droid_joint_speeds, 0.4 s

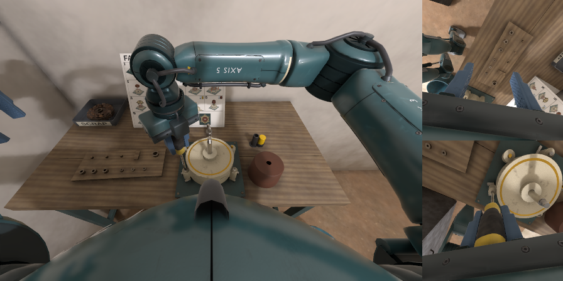R joints 96 1 -86 98 -85 93 -123, 345 85 188, 1 0 -100, 64 -77 1, 29. L joints 134 86 -103 119 -71 115 -33, 311 390 298, 1 0 -100, 94 34 1, 62. Torso joints 390. Base. Head 0 50. Camera 106 0 494, 64 0 -77, 0 -100 0

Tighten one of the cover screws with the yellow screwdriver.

[0.04, -0.02, -0.06, -0.03, 0.03, -0.04, 1.80, 1.00, 0.00, 0.00, 0.00, 0.00, 0.00, 0.00, 0.00, 0.44, 0.000, 0.000, 0.000, 0.000, 0.00, 0.00]
